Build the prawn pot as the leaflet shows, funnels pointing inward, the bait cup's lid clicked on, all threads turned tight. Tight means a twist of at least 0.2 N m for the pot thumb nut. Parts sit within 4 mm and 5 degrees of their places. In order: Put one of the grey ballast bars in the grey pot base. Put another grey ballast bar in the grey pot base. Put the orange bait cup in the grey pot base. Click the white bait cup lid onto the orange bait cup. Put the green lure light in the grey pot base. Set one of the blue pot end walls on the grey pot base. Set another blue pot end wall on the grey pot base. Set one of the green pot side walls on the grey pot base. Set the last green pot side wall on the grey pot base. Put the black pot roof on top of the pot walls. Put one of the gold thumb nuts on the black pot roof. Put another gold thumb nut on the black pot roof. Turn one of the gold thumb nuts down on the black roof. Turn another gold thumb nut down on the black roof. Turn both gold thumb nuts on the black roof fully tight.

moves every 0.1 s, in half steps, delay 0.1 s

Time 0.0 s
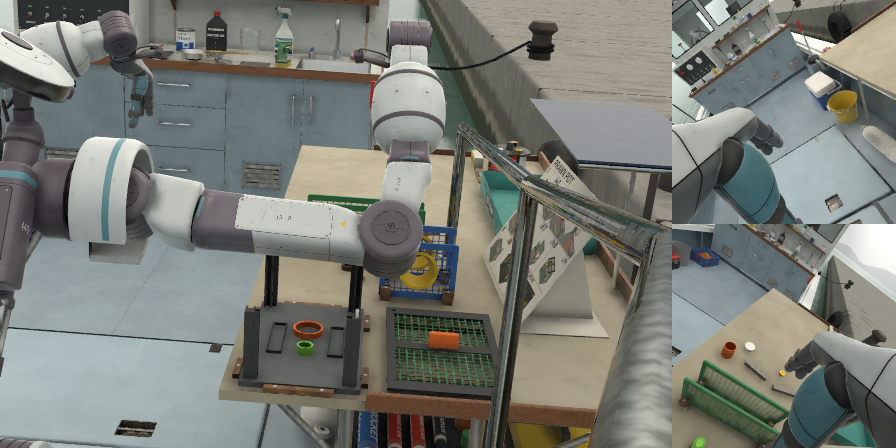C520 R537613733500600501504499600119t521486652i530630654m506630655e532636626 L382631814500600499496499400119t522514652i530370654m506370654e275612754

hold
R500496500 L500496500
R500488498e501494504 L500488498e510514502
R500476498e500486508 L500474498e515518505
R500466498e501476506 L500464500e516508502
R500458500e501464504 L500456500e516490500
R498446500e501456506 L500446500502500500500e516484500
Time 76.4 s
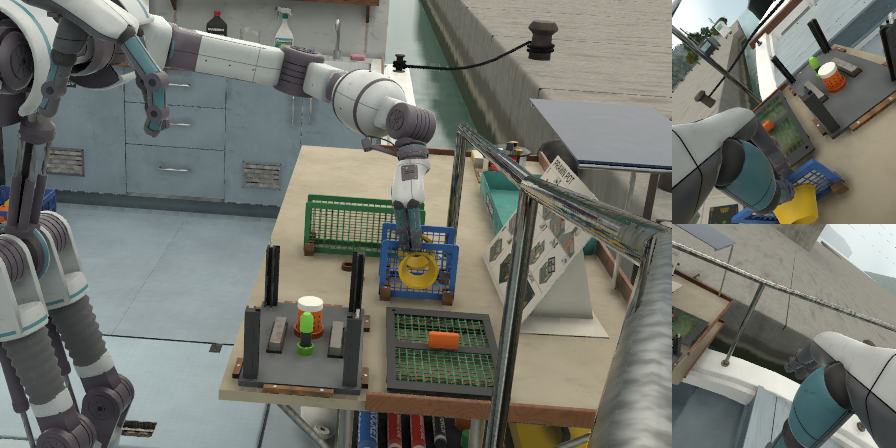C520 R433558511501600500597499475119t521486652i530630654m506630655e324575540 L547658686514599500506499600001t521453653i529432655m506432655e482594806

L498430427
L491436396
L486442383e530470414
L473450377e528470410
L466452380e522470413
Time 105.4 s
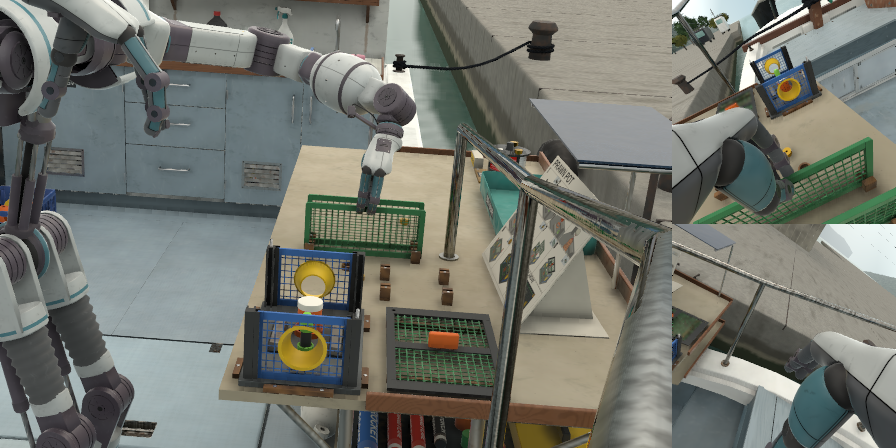C520 R433558511501600500597499475119t521486652i530630654m506630655e324575540 L526659742484599500505500600001t522451652i530431654m506430653e458589843

L500474498e501484504
L495448493500498500500e499474506
L482428466500490498500
L465428437500482498500
L451428413500472500500
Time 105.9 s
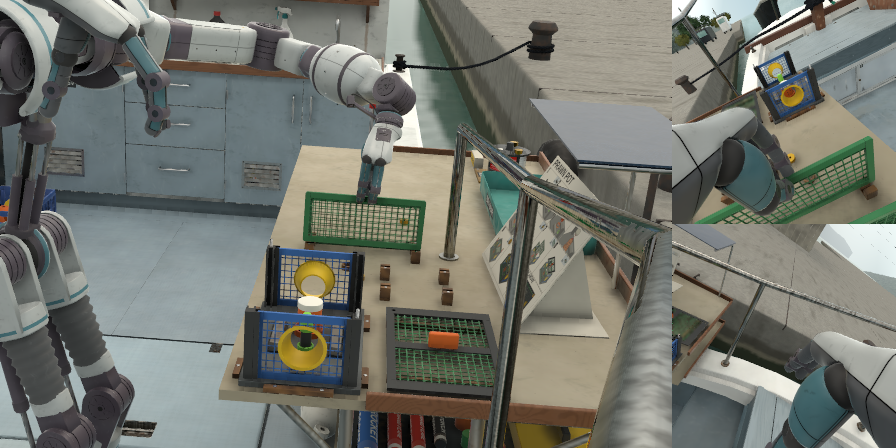C520 R433557511501600499597499475119t521486652i530630654m506630655e324575540 L525651740485599500502501600001t522451652i530431654m505430654e458585844

L445426404500466500500e504470501
L441426402500460498500e506464499
L441426402498458498500e509464494
L441426402498454498500e516464485
L439430403498450498500e524464474
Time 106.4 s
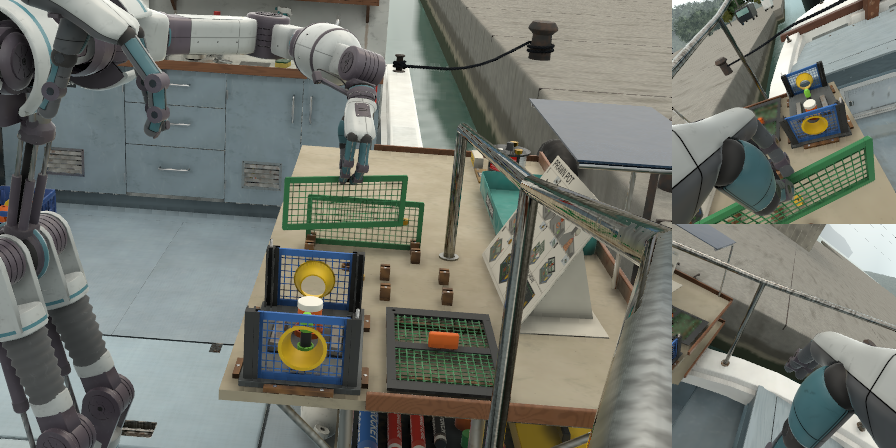C520 R433558511501600500597499475119t521486652i530630654m506630655e324575540 L512633716486599497473500596001t522451652i530431654m505430654e460578843

L439438401498448498500e534468462
L440444398498448498500e546470448
L443452392498448498500e562472423
L442460386497446496500e572474397
L444470382497446496500e580476369
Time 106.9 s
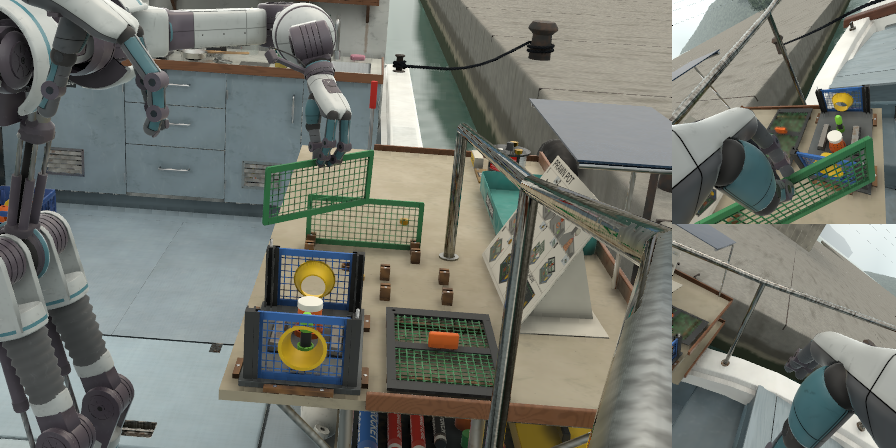C520 R433558511501600499597499475119t521486652i530630654m506630655e324574540 L497617691491599491435501576001t522451652i530431654m505430654e470569831

L445480377497446496500e580476347
L449494377498448498500e577482327
L453500376498452498500e564484315
L455510376498454498500e549490307
L457516375498456498500e534494302
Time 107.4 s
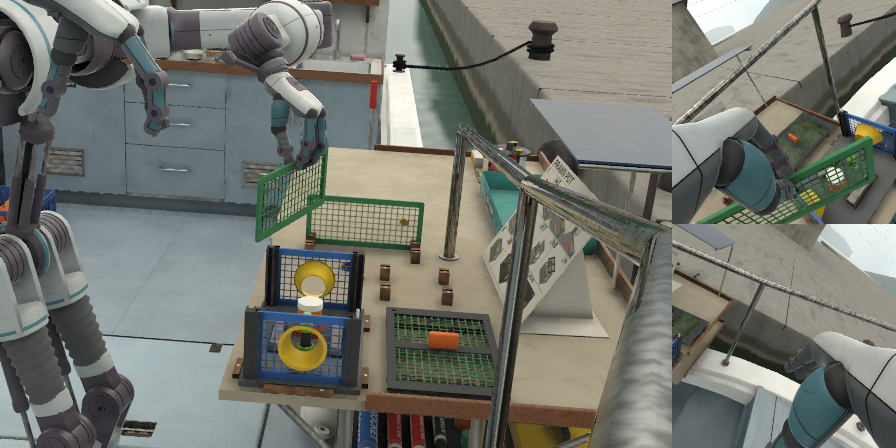C520 R433557511501600499597499475119t521486652i530630654m506630655e324574540 L486613664497599486410504543001t522451652i530431654m505430654e489564794

L457522375500460498500e518502304
L459530377500466500500e504512315
L466526396500474498500e493512349
L477524423500482498500e490512390
L487516460500490498500e494510438
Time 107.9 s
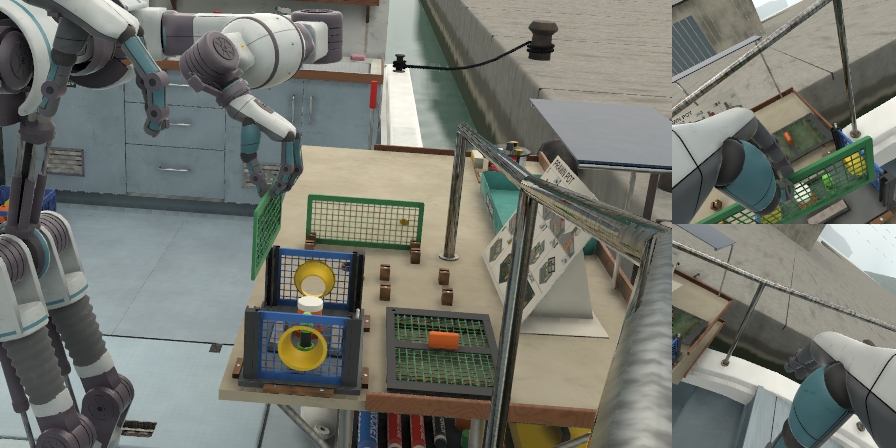C520 R433558510501600499597499475119t521486652i530630654m506630655e324574540 L475618631503599485401505509001t522451652i530431654m505430654e493565748

L496506487e496504476
hold
hold
hold
L500502498
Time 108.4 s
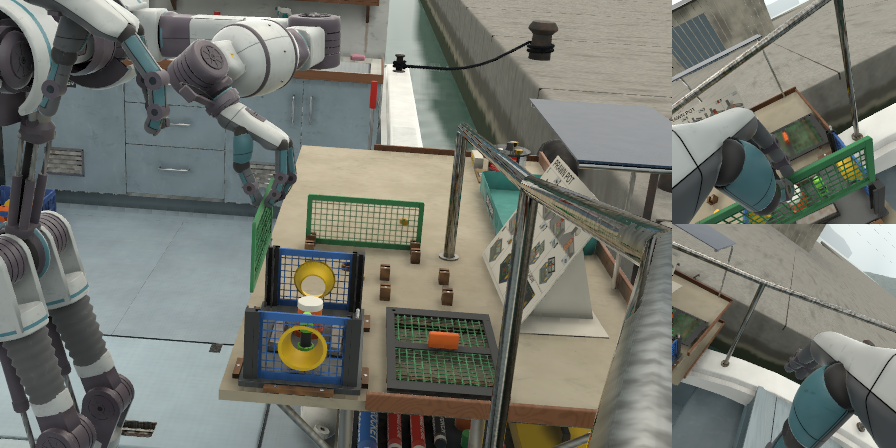C520 R433557511501600499597499475119t521486652i530630654m506630655e324574540 L474620626505599485400506505001t522451652i530431654m505430654e492566741

hold
L501500496
hold
Li499511496m501507497
hold
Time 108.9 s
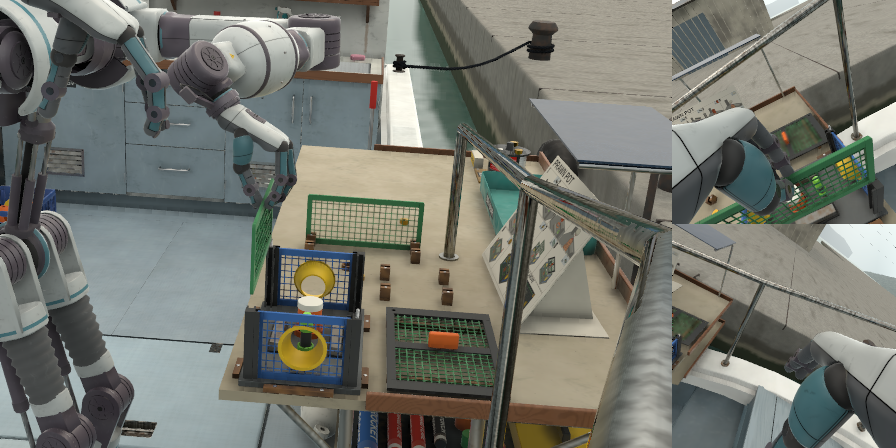C520 R433558511501600500597499475119t521486652i530630654m506630655e324575540 L474620625505599485400506505001t522451652i530431654m505430654e492566740

hold
L498514502498502500500
L499524504496502499500
L501522506496502499500
hold
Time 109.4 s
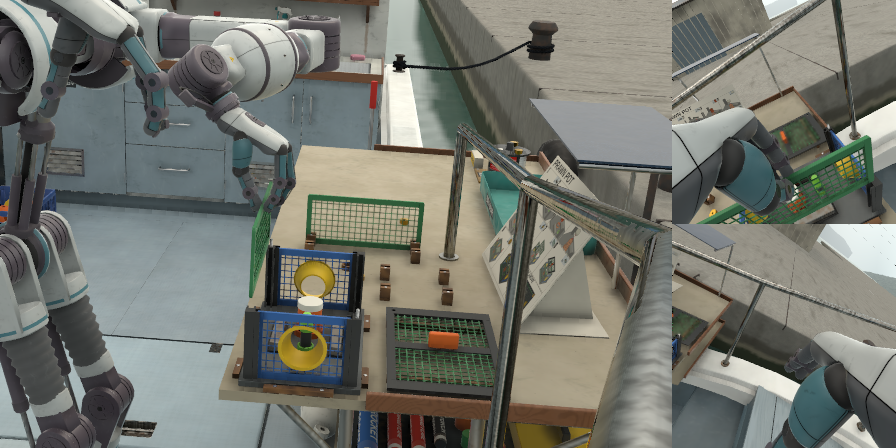C520 R433558510501600500597499475119t521486652i530630654m506630655e324575540 L473623625505599483400506506000t522451652i529430654m506431654e492568741

hold
hold
hold
hold
hold
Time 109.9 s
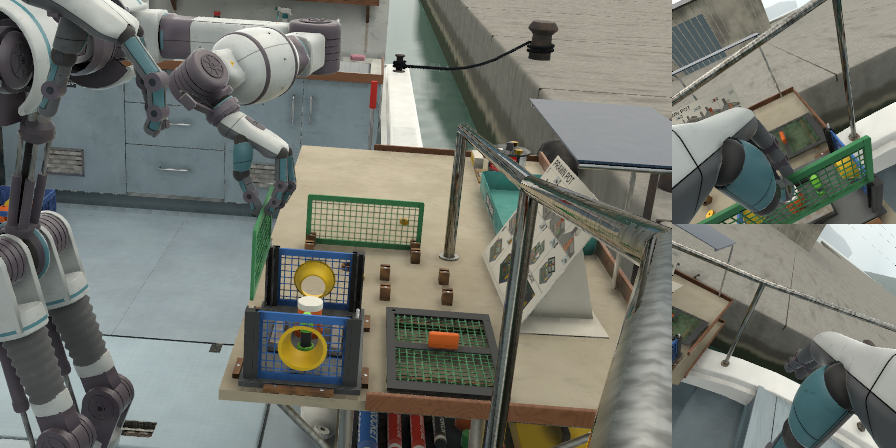C520 R433558511501600500597499475119t521486652i530630654m506630655e324575540 L474624626505598482400506506000t522451652i529430654m506431654e492569742

L500498502
hold
hold
hold
L498502500500502500500
L498504500
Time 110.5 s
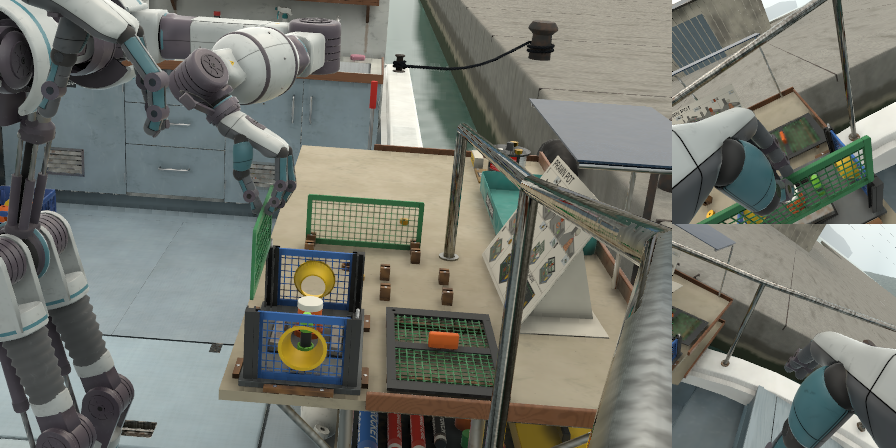C520 R433558511501600500597499475119t521486652i530630654m506630655e324575540 L474623626505598482400506506000t522451652i529430654m506431654e492569742

L500508502500502498500
L500510502
L499510504
L499508506
L501506504
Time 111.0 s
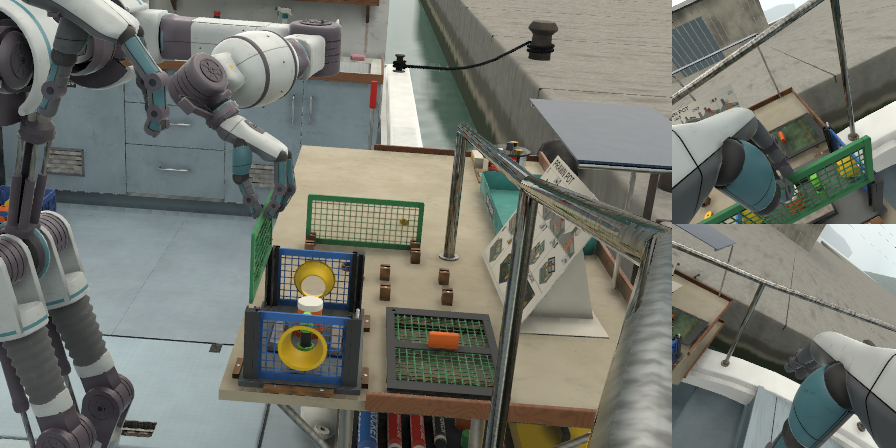C520 R433558511501600500597499475119t521486652i530630654m506630655e324575540 L474626627506598482401507507000t522451652i529430654m506431654e492570743

L500508500504500501500
L499508494
L499508492504500499500
L499506494
L500502498502500500500
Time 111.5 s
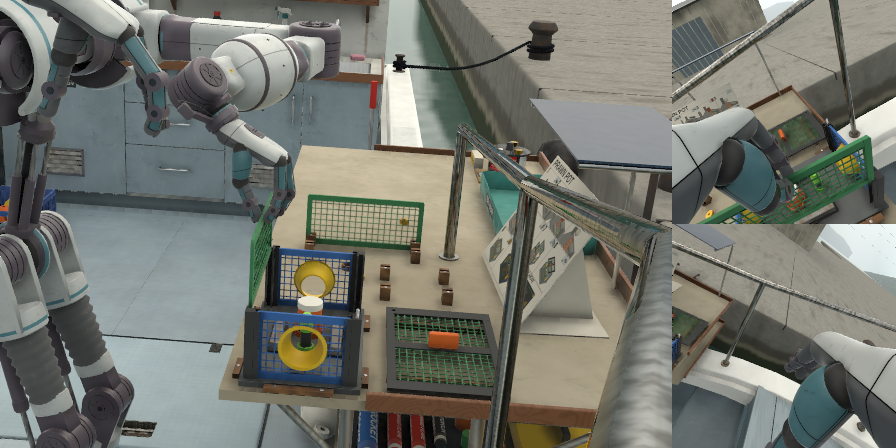C520 R433558511501600499597499475119t521486652i530630654m506630655e324575540 L474628626506599484401507507000t522451652i529430654m506431654e492571742

Lt501483494m501507496
hold
hold
L502516500e500502502
L502534500e500512502
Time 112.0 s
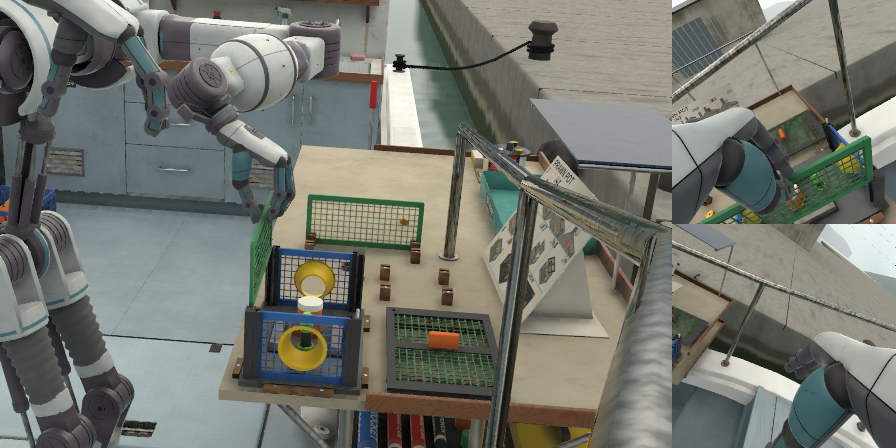C520 R433557511501600499597499475119t521486652i530630654m506630655e324575540 L474628626506599485401507508000t522452652i529431654m507431653e492571741

L502556500e500528500
L500570500e500540500
L500578500e500544498
L500578500e498542498
L498570500e498538498
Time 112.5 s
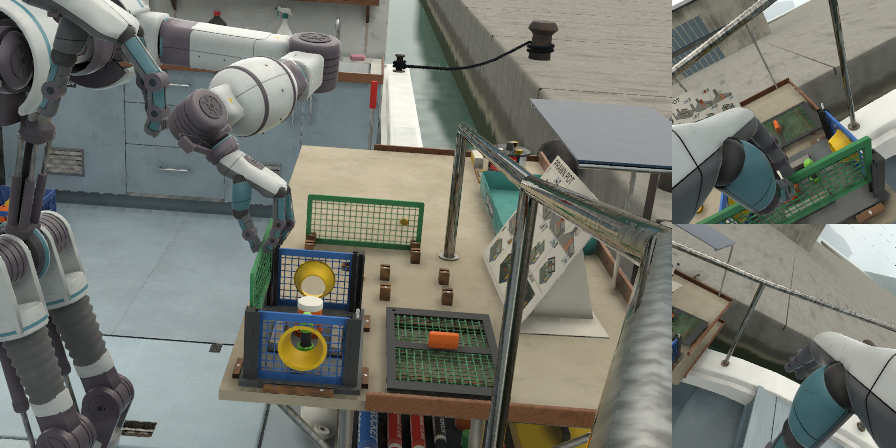C520 R433558511501600499597499475119t521486652i530630654m506630655e324575540 L474643626505599485400507507001t522452652i529431654m507431653e492577741

L498560500e498532500
L498546500e498526500
L500534500e498520500
L500522500e500512500
L500518502e500510500
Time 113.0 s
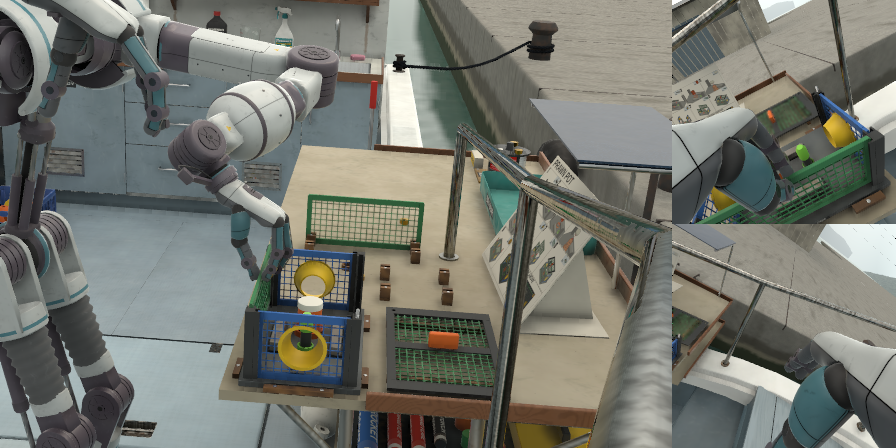C520 R433557511501600499597499475119t521486652i530630654m506630655e324575540 L474656626506599485401507507001t522452652i529431654m507431653e491585740

L500510500e500506502
Le500500502
hold
hold
hold
Lt500491497i500506498m500504498
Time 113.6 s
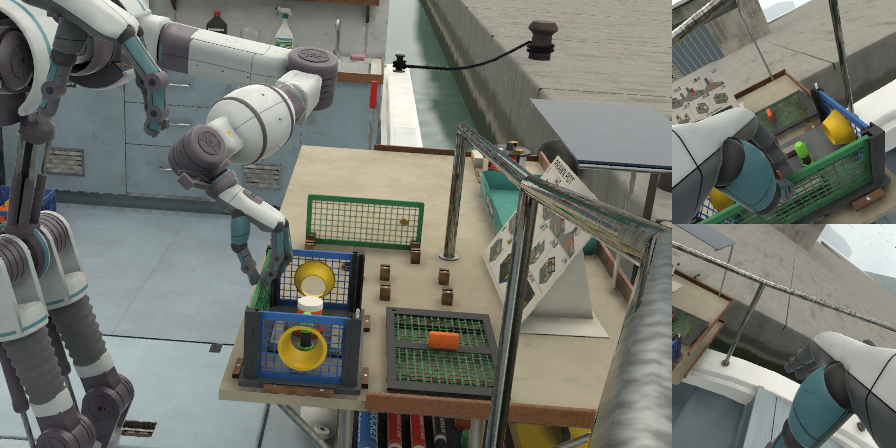C520 R433558511501600500597499475119t521486652i530630654m506630655e324575540 L474658626506599485401507507000t522452652i529431654m507431653e491586740

Lt501500500i500501500m500501500
Lt500501500i500499500m500499500
hold
Lt500500499i500499500m500499500
Lt500501500i500499500m500499500
Li500498500m500498500
Lt500501500
L500486500t500503500i500497500m500497500
L500464502t500505500i500497500m500496500
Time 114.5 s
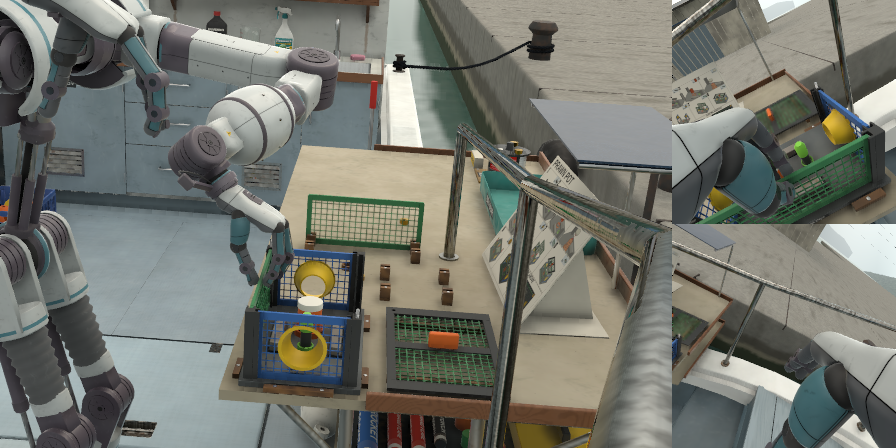C520 R433558511501600500597499475119t521486652i530630654m506630655e324575540 L474658626506599485401507507007t522455652i530427654m506428654e491586740

L510448521t500505501i500497501m500496501
L523450553t500505501i500497501m500496501e512464561
L537462587e514464597
L546472606i500498500m499498500e510470622
L552486617e504480635
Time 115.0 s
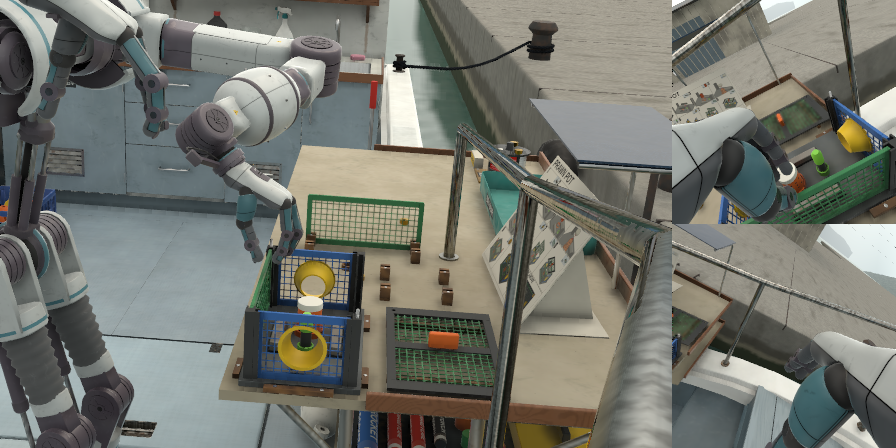C520 R433558510501600500597499475119t521486652i530630654m506630655e324575540 L476649632506599485401507507017t522460653i530423655m506423654e493580751

L554492617t500501500e495484639
L554498615e487486640
L555500612e478488637
L554508615500490502500e474494626
L552512617499476504500e473502608
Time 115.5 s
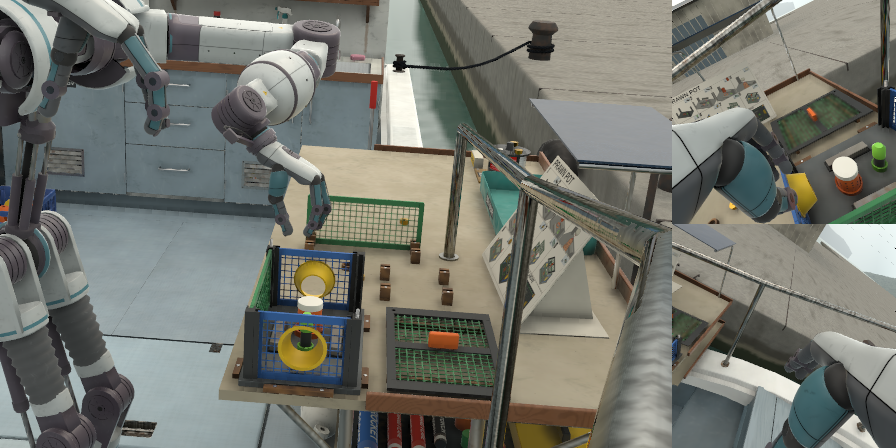C520 R433557511501600500597499475119t521486652i530630654m506630655e324575540 L491645663506599485401507508020t521462653i530422655m505421654e491576785

L554510615499460504500e472504588
L554512615501450504500e475508571
L553510613501440506500e477508555
L551514613501432508500e481512544
L551510613503428508500e484510535
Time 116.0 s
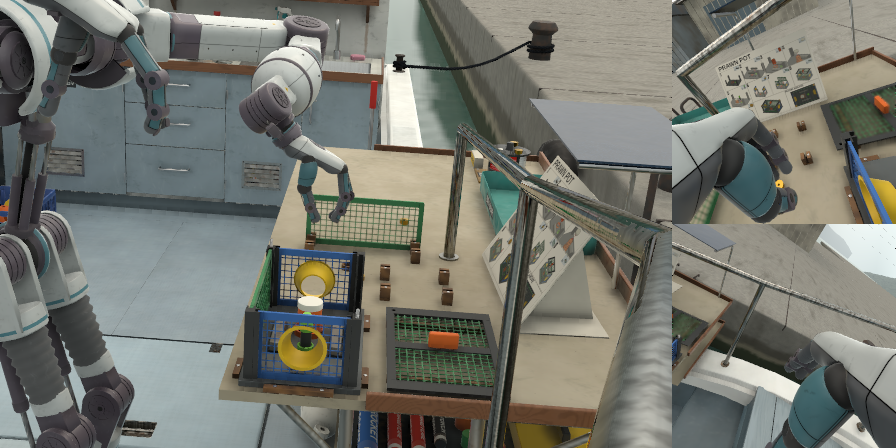C520 R433558511501600500597499475119t521486652i530630654m506630655e324575540 L504649693507599485404503474020t521462653i530422655m505421654e484577807

L550510615504424510500e485510531
L548508618506422509500e487510529
L550502615506422509500e486502527
L548498616508426511500e489468522
L546494616508430511500e491440520
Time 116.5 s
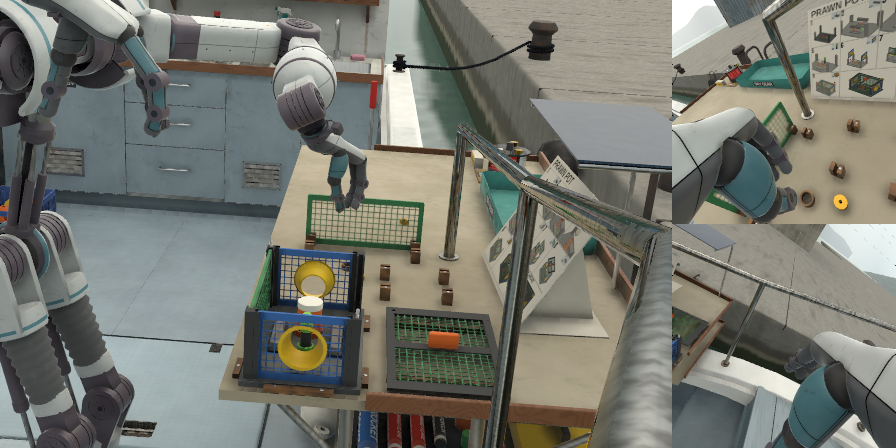C520 R433558511501600500597499475119t521486652i530630654m506630655e324575540 L516651722507599491438497421020t521462653i530422655m505421654e479579817

L544490616508436511500e489424520
L541488615508442509500e486426523
L536486604507454507500e484448523
L526488581505466505500e485468521
L516494550503480504500e492482512
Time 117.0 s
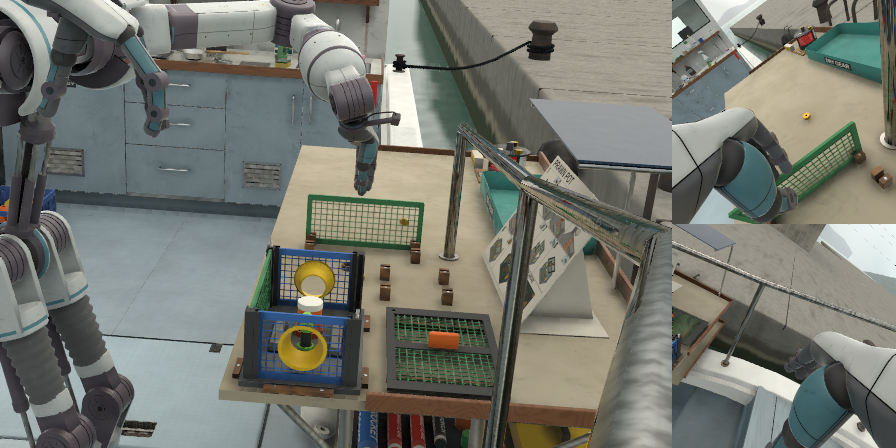C520 R433558511501600500597499475119t521486652i530630654m506630655e324575540 L525648751501600498486498401020t521462653i530422655m505421654e475564824

L508498523502492502500
L503498504
hold
hold
L504516501
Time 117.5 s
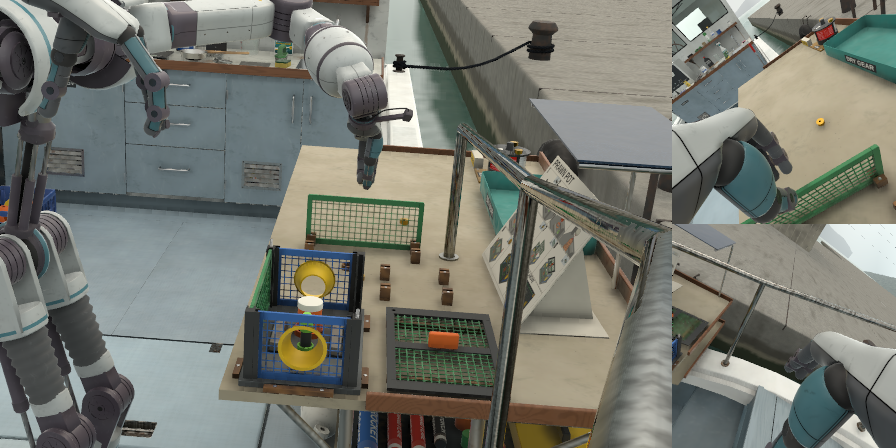C520 R433558511501600500597499475119t521486652i530630654m506630655e324575540 L527648758499600499495499400020t521462653i530422655m505421654e473562826

L509532503
L506542501
L504538499t500498500i500503500m500502500
L502536500t500495500i500506500m500505500
L500532500e505508493
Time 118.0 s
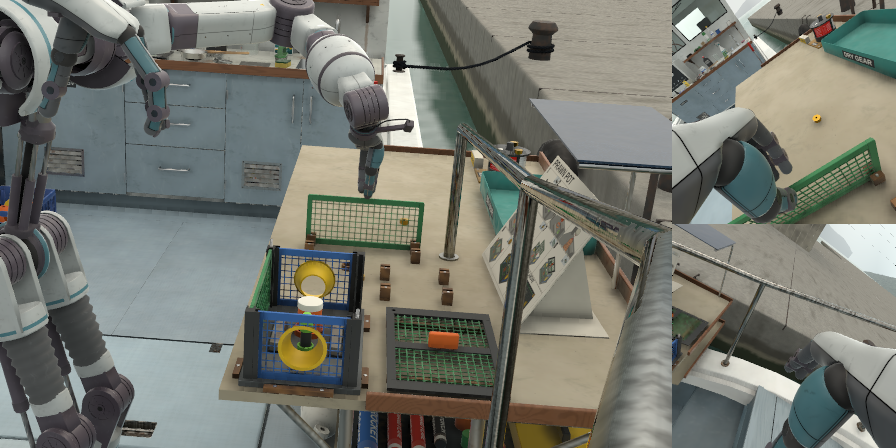C520 R433558511501600499597499475119t521486652i530630654m506630655e324575540 L529654758499600500495500400020t521462653i530422655m505422654e475565824

L500520500t500496500i500506500m500505500
Lt500496500m500504500
Lt500496499i500504499m500502500
Lt499500500i500502500
Lt500498500i500505500m500504500
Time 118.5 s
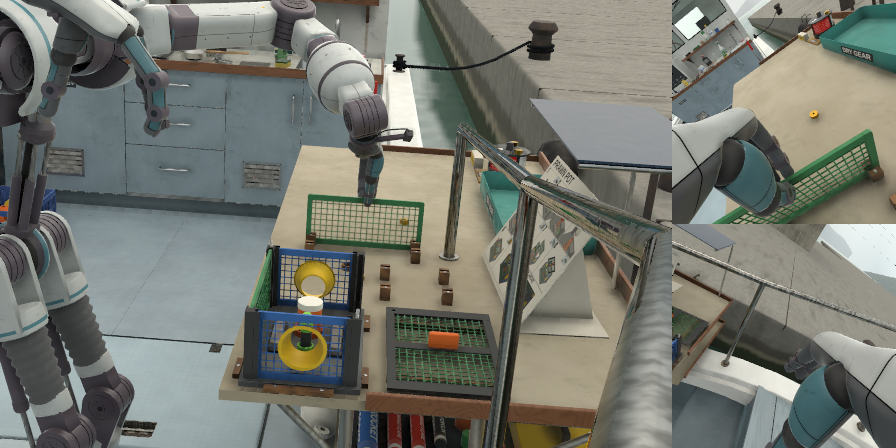C520 R433557511501600499597499475119t521486652i530630654m506630655e324575540 L529659758499600500495500400006t522455653i530430655m505429654e475567824

Lt500501500i500501500m500505500
Li500500499m500505500
Lt500496499i500504499m500501500
Lt501487496i500510497m501502498
Lt502480493i500514495m501504497
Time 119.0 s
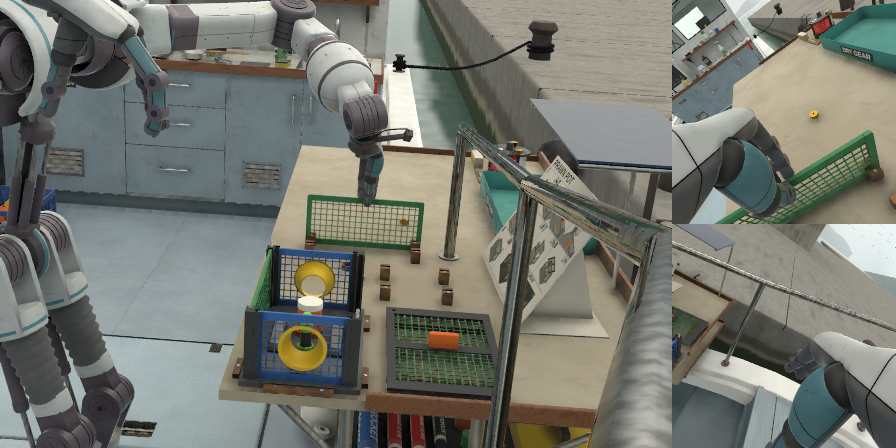C520 R433558511501600500597499475119t521486652i530630654m506630655e324575540 L529659758499600500495500400004t521457653i530432654m505433655e475567824

Lt502478492i499515494m501506496
Lt502479493m500505497
hold
hold
hold
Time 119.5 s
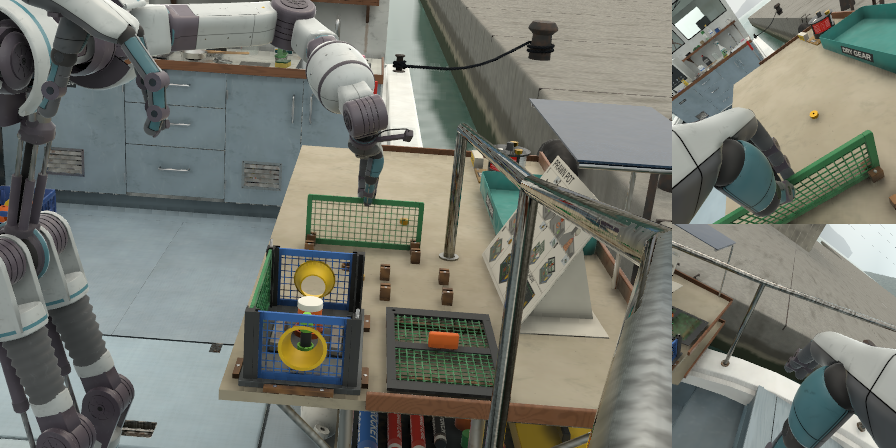C520 R433558511501600500597499475119t521486652i530630654m506630655e324575540 L529659758499600500495500400001t521454653i529433655m506432654e475567824

L500476500
L503454493500502500500
L512440463500510500500
L523446431500520500500
L528452400500530500500e534470434
L528456388502538498500e534468425
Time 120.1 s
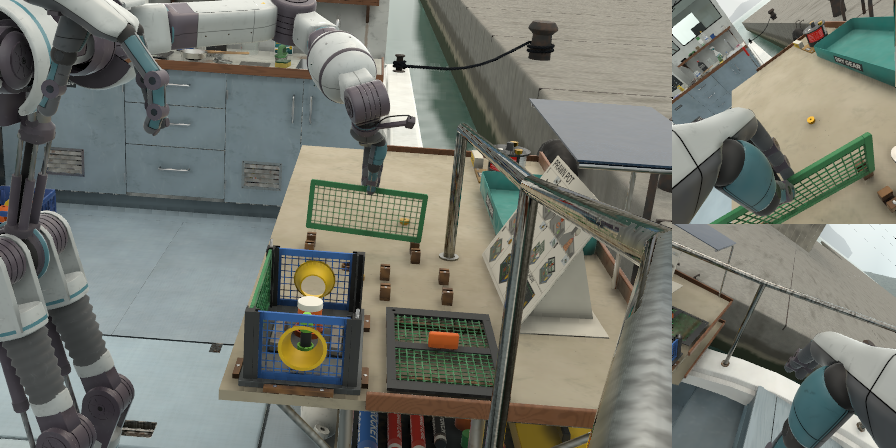C520 R433557511501600499597499475119t521486652i530630654m506630655e324575540 L531649752499600499488499401001t521454653i529433655m506432654e477563820

L522458379502544498500e532468426
L516462380500548498500e529474430
L510462381500552498500e524474435
L509460381498554498500e518472438
L504462378500556498500e514472441
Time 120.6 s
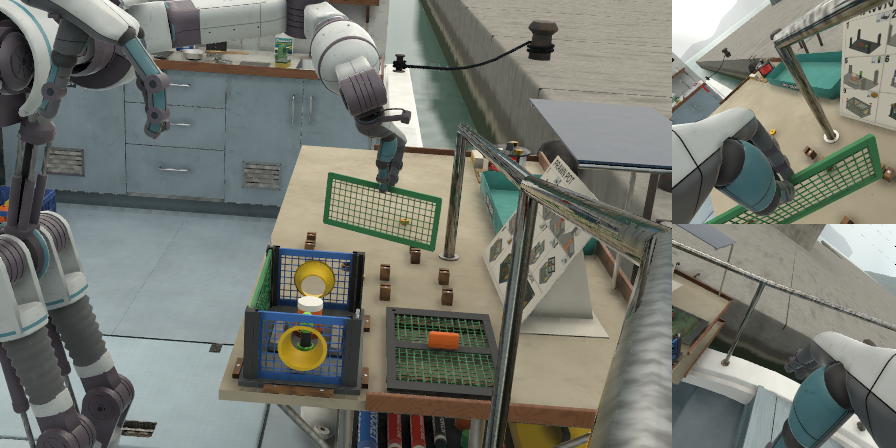C520 R433558510501600500597499475119t521486652i530630654m506630655e324575540 L536639722500600501452501412001t521454653i529433655m506432654e485556802

L500464376500558498500e513474443
L495466375500558498500e511476445
L494468377500558498500e510478448
L490470378500558498500e508480448
L486470379498556498500e507482446
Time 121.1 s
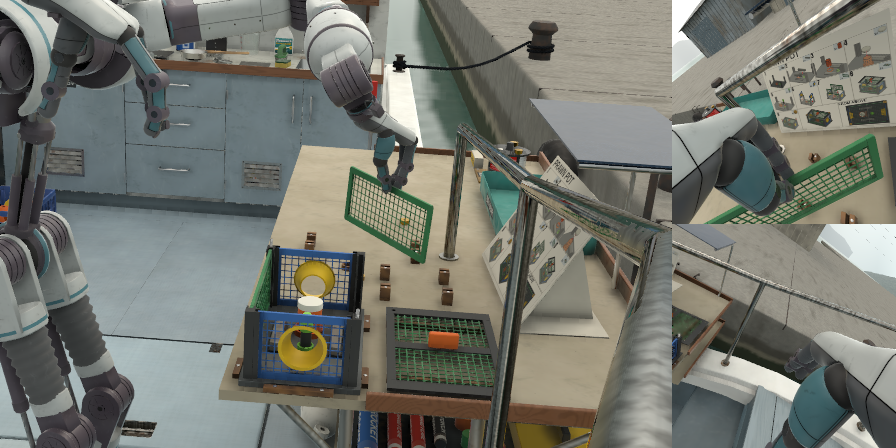C520 R433558511501600499597499475119t521486652i530630654m506630655e324575540 L536630692501600501416502445001t521454653i529433655m506432654e489549786

L482470377498552498500e505486444
L480472378498550498500e506490440
L475474376500546498500e505490434
L471480377500540498500e504494428
L467482378498532498500e501496421
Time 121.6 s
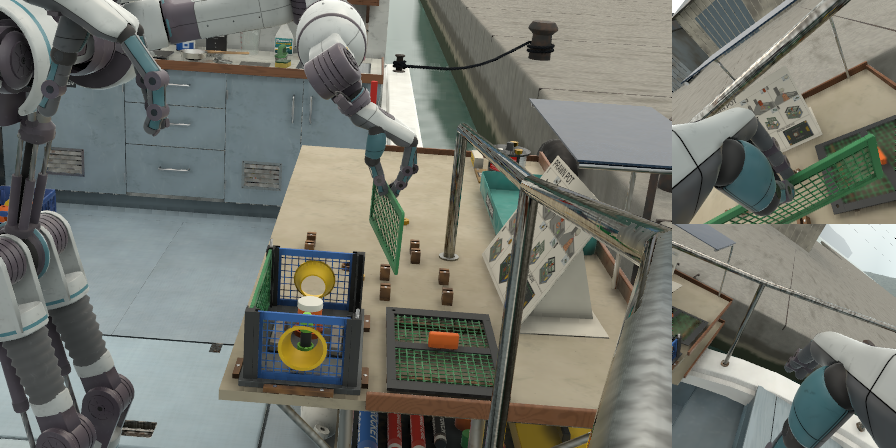C520 R433557511501600499597499475119t521486652i530630654m506630655e324575540 L533624664503600501401503483001t521454653i529433655m506432654e490545771

L466480380498524498500t503481493i500516493m500505498e498494415
L460490383498514500500e496500403
L459496387e493504400
L464498409498502498500e492504414
L471506436e494506438
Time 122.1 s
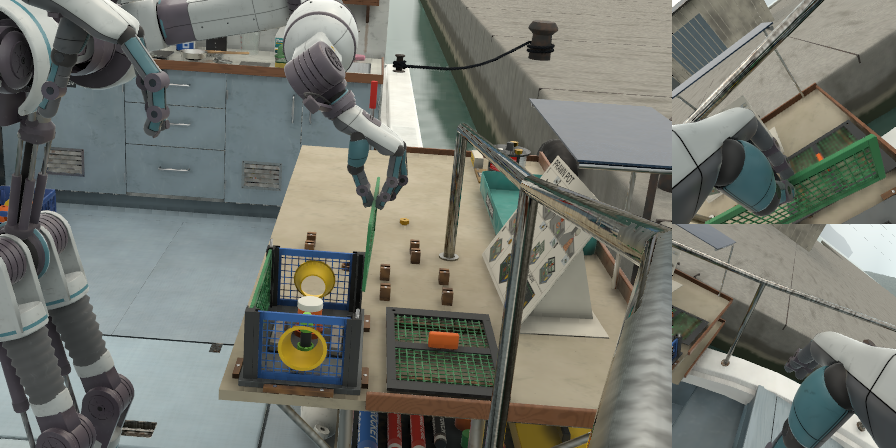C520 R433557511501600499597499475119t521486652i530630654m506630655e324574540 L523620631503600500400503505001t521454653i529434655m505432654e490544748

L485506468
hold
hold
hold
hold
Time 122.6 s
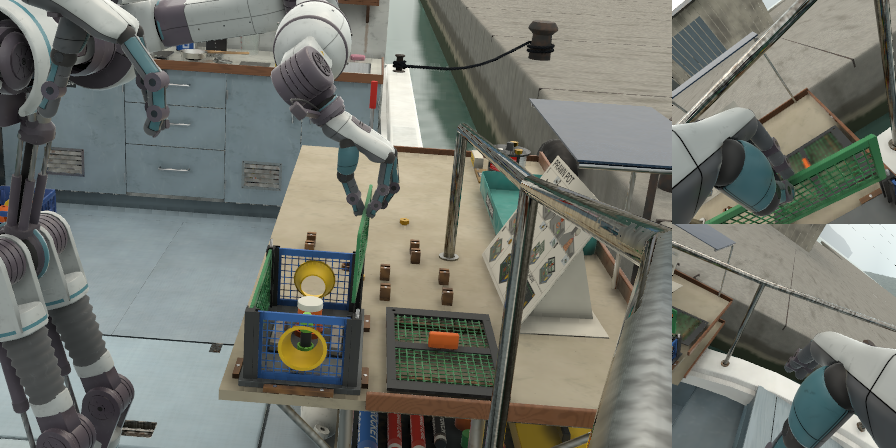C520 R433557511501600499597499475119t521486652i530630654m506630655e324575540 L520620623504600500400504505001t521454653i529434655m505431654e489545739

hold
hold
L498500498
hold
hold
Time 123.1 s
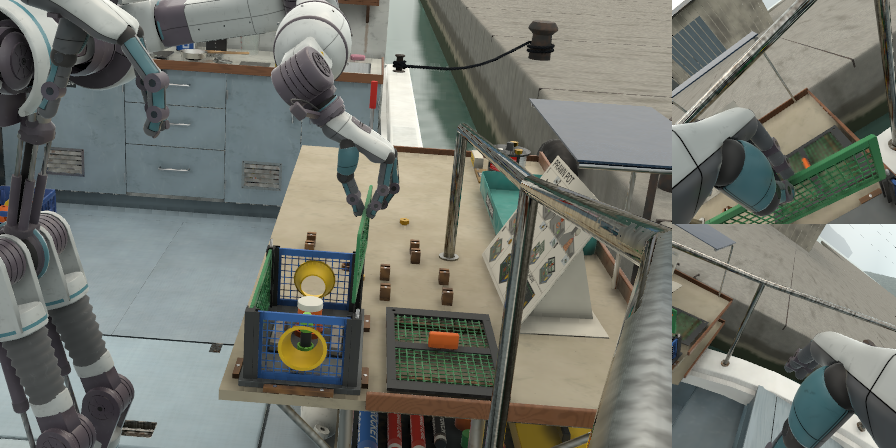C520 R433558510501600500597499475119t521486652i530630654m506630655e324575540 L520621623504600500400504505001t521454653i529434655m505431654e489545739

hold
hold
L500502498504494499500
L500506498506488497500
L499514496
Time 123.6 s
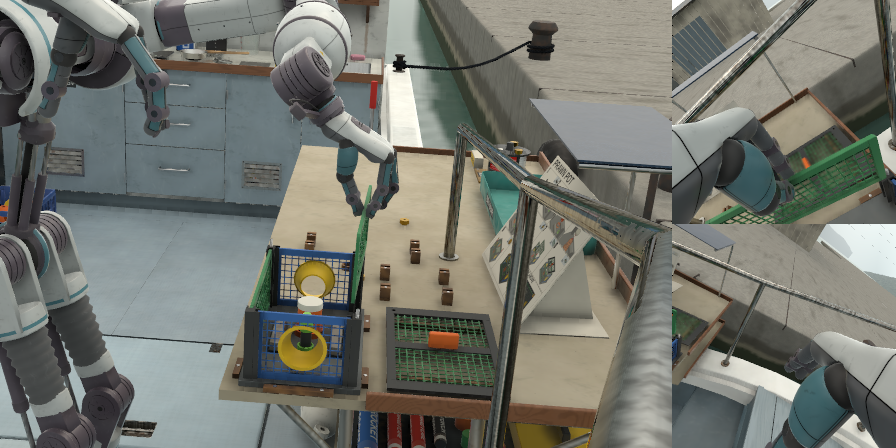C520 R433558511501600499597499475119t521486652i530630654m506630655e324575540 L519621623504600500400504504001t521454653i529434655m505431654e489545738

L500518498
L500514500
hold
hold
hold
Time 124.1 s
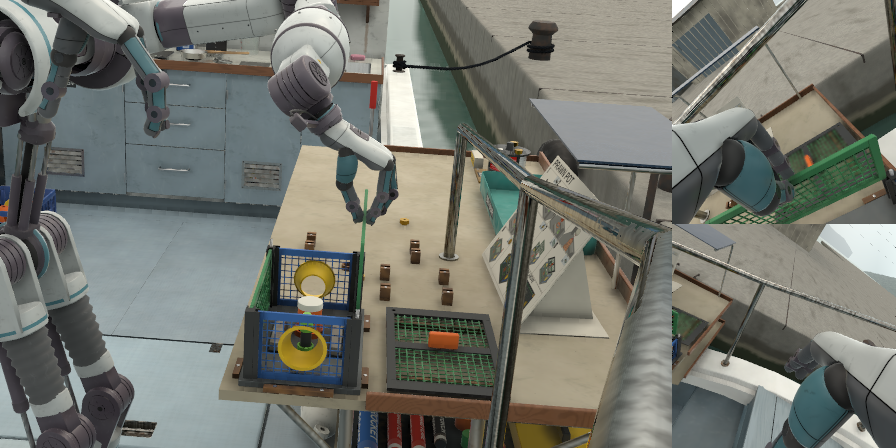C520 R433558511501600500597499475119t521486652i530630654m506630655e324575540 L519624622505600502400505500001t521454653i529434655m505431654e489547736

hold
hold
L500508500502498500500
L500514500
L499514496
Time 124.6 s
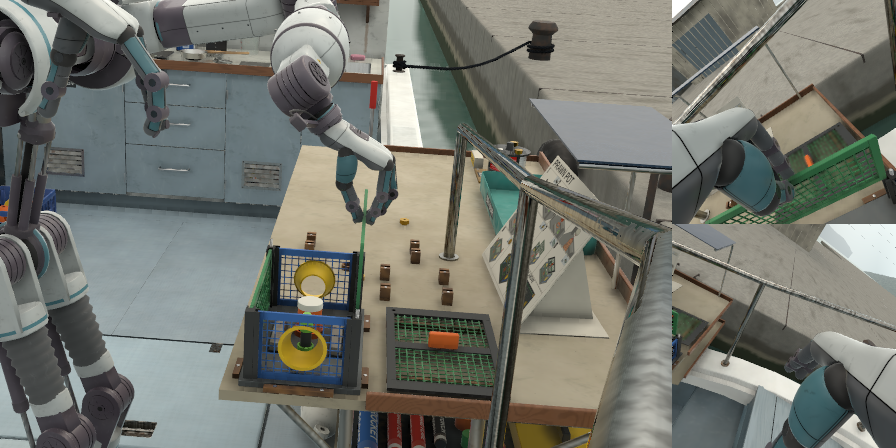C520 R433558511501600500597499475119t521486652i530630654m506630655e324575540 L519624622505600502400505500001t521454653i529434655m505431654e489547735

L501508492
L499504494498500500500
L500506502496500501500
L501508506494500501500
L501508508
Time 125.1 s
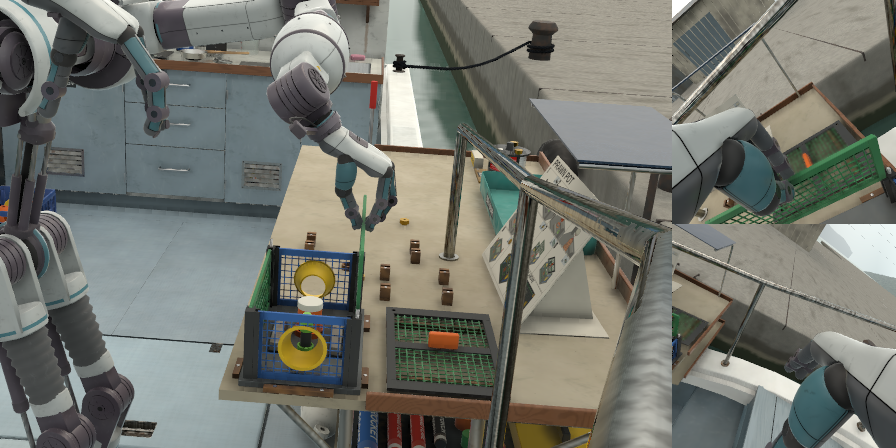C520 R433558510501600500597499475119t521486652i530630654m506630655e324575540 L519627621505600502400505499001t521454653i529434655m505431654e489549734

Le501498508
L498502502
hold
hold
hold
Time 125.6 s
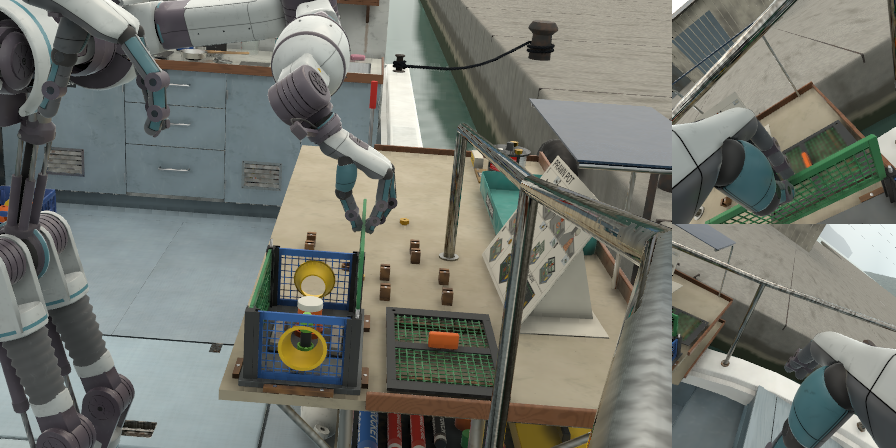C520 R433558511501600500597499475119t521486652i530630654m506630655e324575540 L519628622505600500400505499001t521454653i529434655m505431654e489549736

hold
hold
L502498502
hold
hold
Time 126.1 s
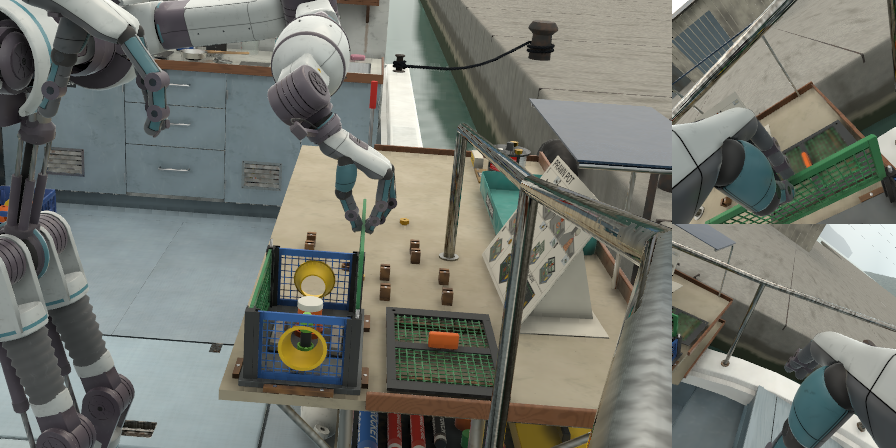C520 R433558511501600499597499475119t521486652i530630654m506630655e324575540 L519628622505600500400505499001t521454653i529434655m505431654e489549736

hold
hold
L500514502
L498532502
L498558502e503528495
